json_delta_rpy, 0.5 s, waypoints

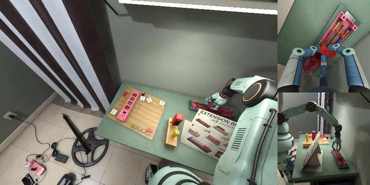R 593 -218 97, 0 1 -100, 100 7 1, 25, tips 0 -20 146, 19 11 146, -17 10 146. Base. Camera 40 231 804, 58 17 -79, 29 -96 0

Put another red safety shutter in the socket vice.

{"arm": {"position": {"x": 9.6, "y": -37.5, "z": -22.0}, "rotation": {"roll": -0.1, "pitch": -0.5, "yaw": -4.6}, "grip": 0.07, "thumb": {"thumb_x": 0.0, "thumb_y": 1.4, "thumb_z": -0.4}, "index": {"index_x": -5.7, "index_y": -1.4, "index_z": -2.0}, "middle": {"middle_x": 5.2, "middle_y": -1.3, "middle_z": -2.0}}}
